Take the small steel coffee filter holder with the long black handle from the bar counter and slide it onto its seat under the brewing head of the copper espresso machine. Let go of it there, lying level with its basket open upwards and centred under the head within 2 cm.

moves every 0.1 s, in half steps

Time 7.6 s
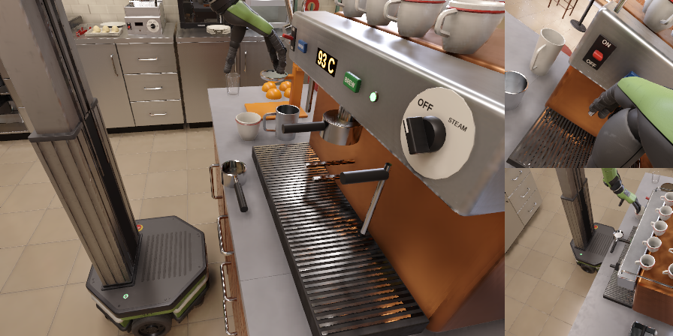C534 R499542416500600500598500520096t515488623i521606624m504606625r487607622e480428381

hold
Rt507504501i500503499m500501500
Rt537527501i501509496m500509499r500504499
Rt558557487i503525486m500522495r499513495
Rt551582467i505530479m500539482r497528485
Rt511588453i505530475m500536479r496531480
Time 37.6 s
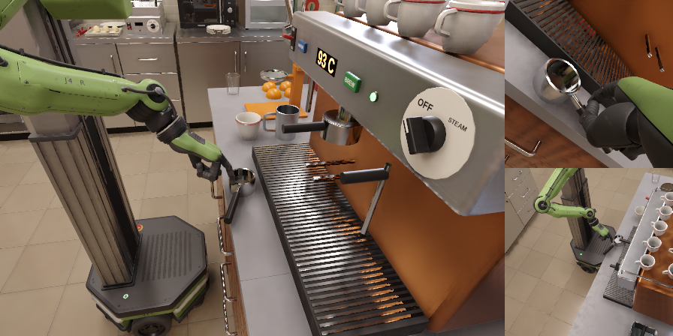C534 R473598376500598479599503514000t533578594i528610621m506540564r490537558e402515336

R565490500512488484500
R559514490514488484500
R546530486514490484500
R534532486512492486500
R525526490510494488500
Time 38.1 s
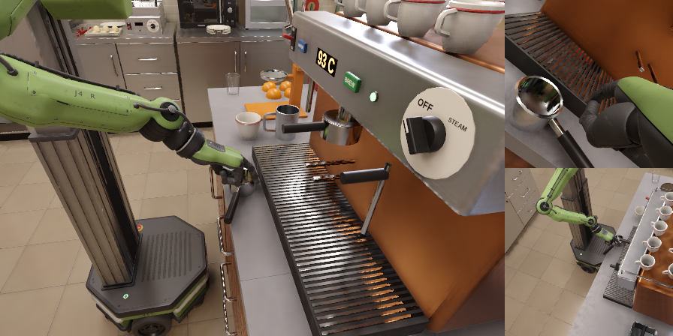C534 R489600375516598491596486523000t533578594i529610621m506540564r490537558e404519338

R513514496505498493500
R506506499
hold
hold
hold
Rt504503500i500505498m500499506r500500501
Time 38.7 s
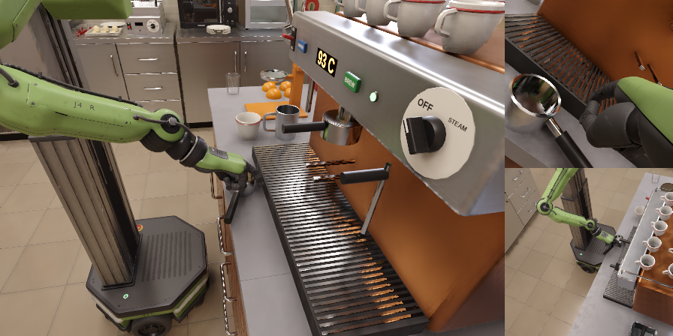C534 R491602374519598494596483523000t533578594i529610621m506540564r490537558e403522339

Rt514509497i499515493m499503533r500497516
Rt520516491i498527482m499543561r498520552
Rt518521484i498526480m499603540r494574557
Rt510519480i498517484m499608505r493607523
Rt500512487i499508491r494588489
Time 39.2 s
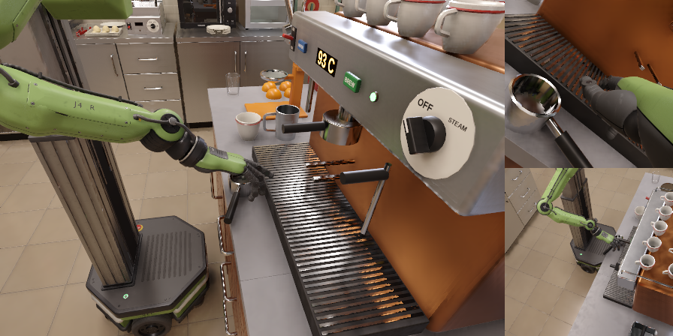C534 R491602374519598494596483523020t558599580i527640600m505628621r484602622e402522339

Rt499504494i500503497m500518488r499532486
Rt501500500i499493506m500497502r500505495
Rt504497502i498470516m500478512r501489506
Rt503496503i497449512m500456511r502470509
Rt507494504i498453501m501447501r503452504
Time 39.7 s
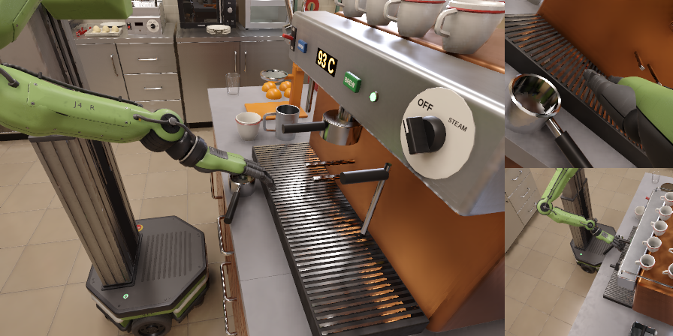C534 R491602374519598494596483523003t558601576i524613613m504625619r484625611e403522339

Rt505496502i499467492m501459492r503454495
Rt505496501r502474493
Rt502498501
Rr500497498
R498502500
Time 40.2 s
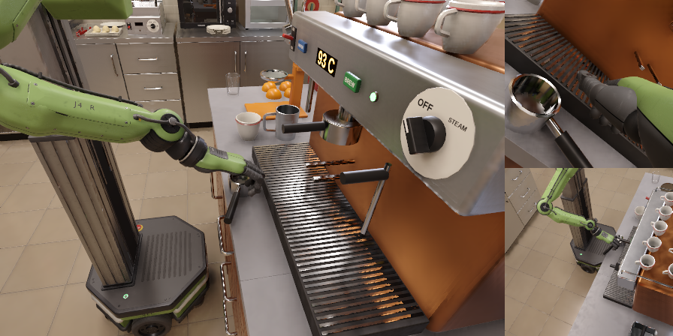C534 R491602374519598494596483523000t564596579i523580605m505584611r487580607e403522339

R491510493501512504500
R485518484501524508500
R485526484503530508500
R488532488505530505500
R493536493507528505500
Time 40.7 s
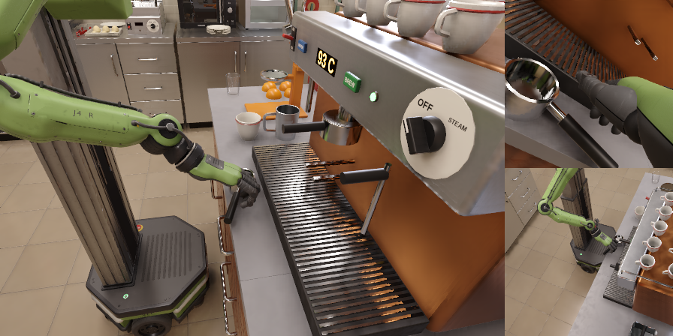C534 R487607371513599493599487504000t565596579i523580605m505584611r487579606e399528343

R496536499507524503500
R495536505507520503500
R491532508507516503500
R485524509507512503500
R481514505505508503500
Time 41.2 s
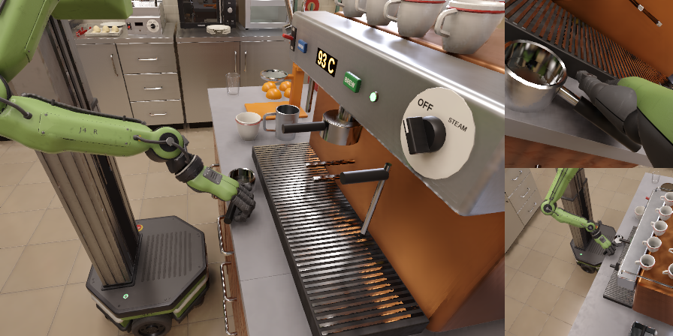C534 R485616372509600497599491486000t565596579i523580605m505584611r487579606e394538352

R482506503503504504500
R484502503502502502500
hold
hold
hold
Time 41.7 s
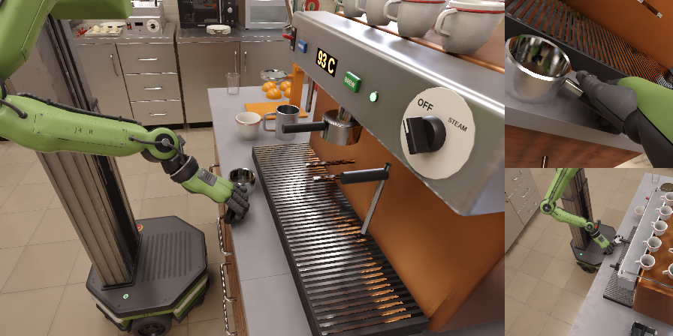C534 R482617373507600499598493484000t565596579i523580605m505584611r487579606e393537352

Ri499481487r501479485
Ri499476479r501474478
R498500500500500500500i499491495r501478476
Ri500498498m500494496r501493492
R498500500t499499502i500498498m500492495r501499498
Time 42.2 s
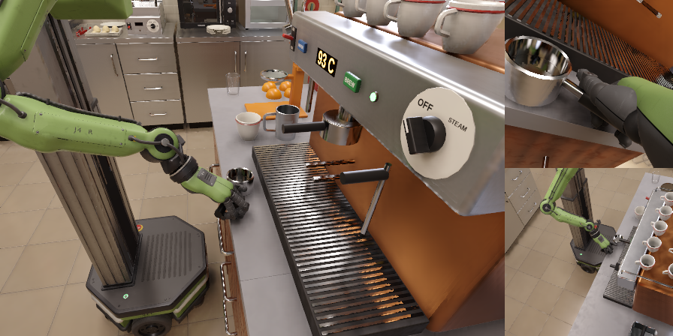C534 R482617373507600500598493484000t565597578i523563594m505581608r488553585e393537351

Ri500497497m500492495r500499498
Ri500497496m500493496
Ri500496495m500492495r500498496
Rm500492495r500498496
Rm500494496
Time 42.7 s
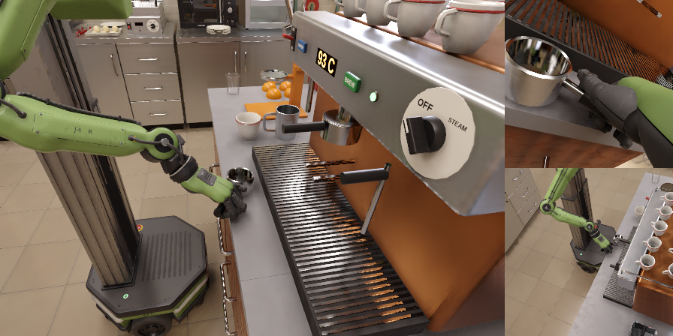C534 R482617373507600500598493483000t564597577i523556588m505568600r488550582e393537351

R502500500i500497496m500496497r500498497
R506500501502500498500m500496497r500498497
R509500503507502495500i500498496m500496496r500498497
R509498507509502494500i500498496m500496496r500499497
R510498511513502492500i500498496m500496496r500499497
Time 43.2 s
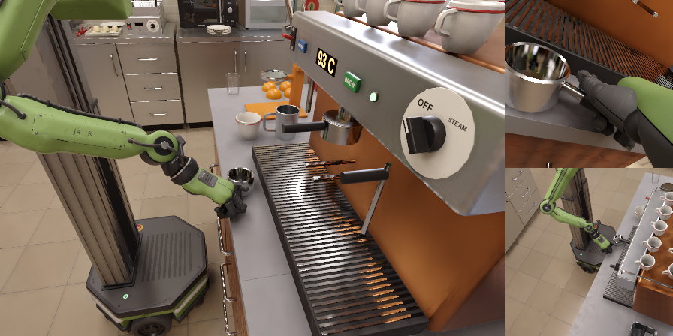C534 R483617374510599506598491482000t564597579i522553584m505562595r488548578e393537351

R514496514516502489500i500498496m500497496r500499497
R514494514520502489500i500498496m500497496r500499497
R515492516524502488500t498501500i500498496m500497496r500499497
R516484512524496486500t496502500i500498496m500497496r500499497
R519472505521486482500m500498496r500499497
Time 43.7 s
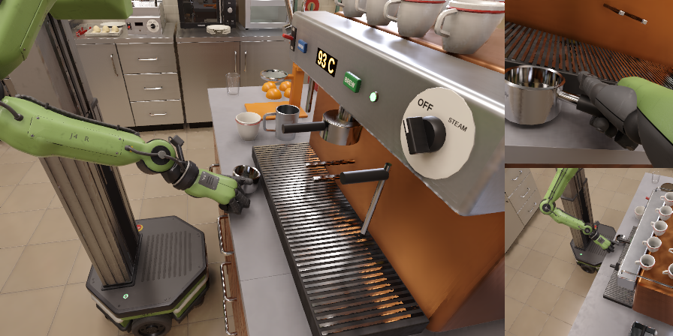C534 R487615378520595523597485479000t563597579i522549580m505558589r488547574e393536351

R522462496517476481500i500499497m500498497r500499497
R524454488513470480500t498501499i500499497m500498497
R531446477511470482500i500499497r500500498
R543438465512470484500t498501499m500499498r500500498
R551434451510476486500t497501499i500499498m500499498
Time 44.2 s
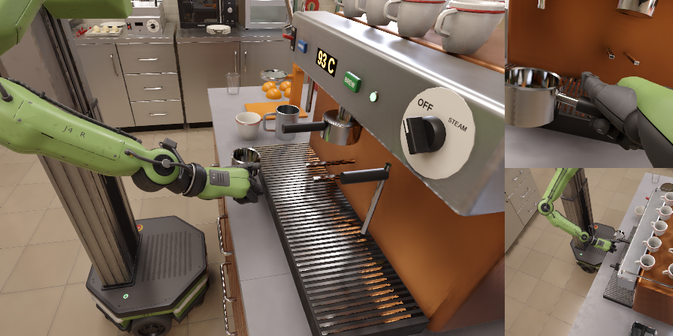C534 R496601372526587541595470504000t559599579i522547578m505555584r488546570e403524341

R555436442507484491500t497501500
R555440438505492495500t497501500m500499498r500500499
R554444436504498499500
R554446436502504500500i500500498
R554448436500510500500m500500499r500500499
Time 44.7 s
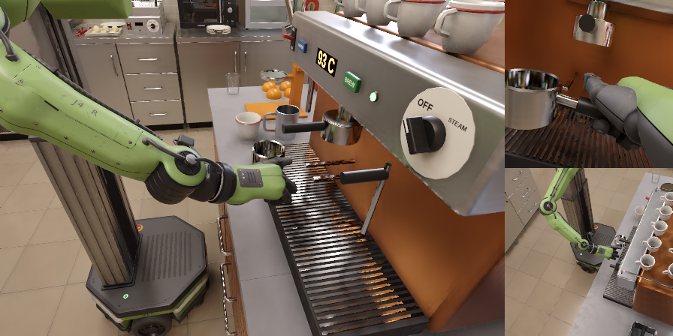C534 R511586355527586544594467506000t555600578i522546578m505554582r488546569e417511334

R548454444500514500500
R537462455500512500500
R524474472500510500500
R512488488
hold
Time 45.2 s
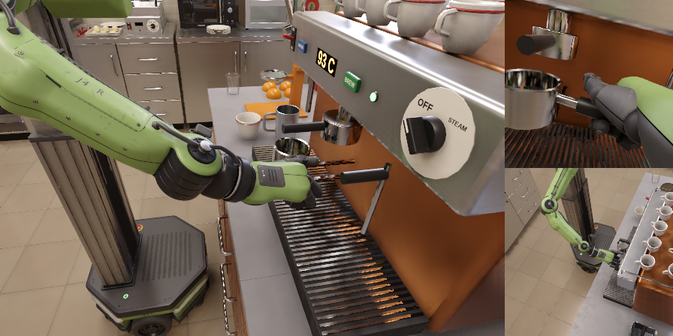C534 R518579347530586541595467499000t555600578i522546578m505554582r488547568e422506333

Rt501499500
hold
R505500503502504500500t502499500
R511502506502514502500
R520504511502524502500
R525502514502530502500t501500500
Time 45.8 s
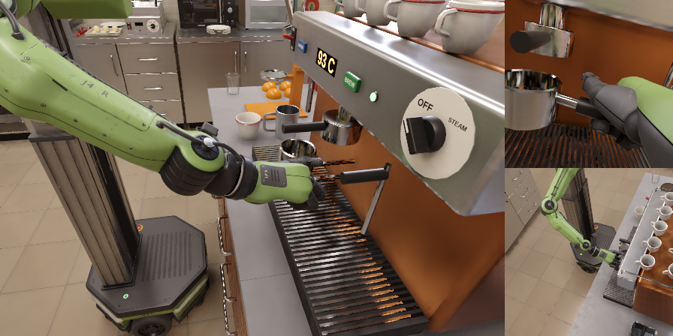C534 R521580348533586538594468490000t557599578i522546578m505554582r488547568e421508334

R525500518502532502500
R523500518502534500500
R519502519502534498500t501500500
R517502519502530498500
R515502518500526498500
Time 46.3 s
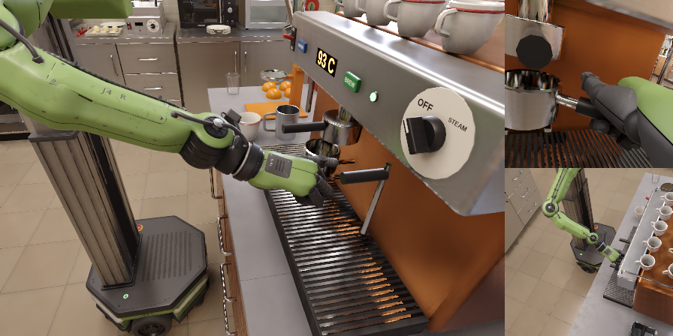C534 R527581352543586527587468463000t558599578i522546578m505554582r488546568e419517337

R513502516500524498500
R510504514502522498500
R510508514502518500500
R508510511502514500500
R504510510502510500500
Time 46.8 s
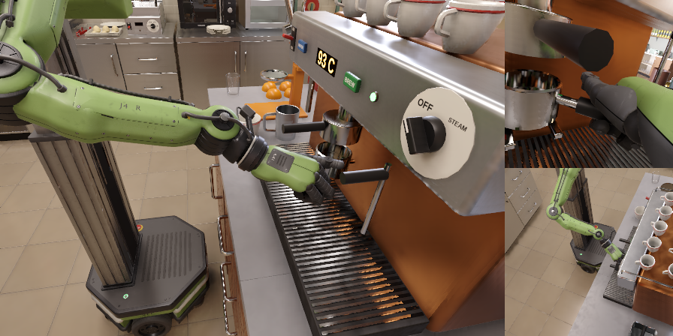C534 R529584355547586518579468447000t559599579i522546578m505554582r488546568e418529343

R501508506
hold
hold
hold
R500502500498500500500t501499500i500501502m500501503r500500503
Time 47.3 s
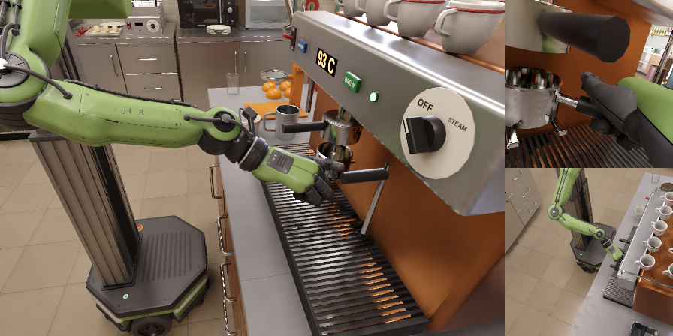C534 R530585355547586518578469446000t559599579i522546578m505554582r488546568e418531345

Rt503498501i500510514m500508515r500503516
Rt505497501i500523523m500522526r499523533
Rt505498501i501527521m500523524r499526530
R500500500i501520512m500521513
Ri501513505m500512505r499512506
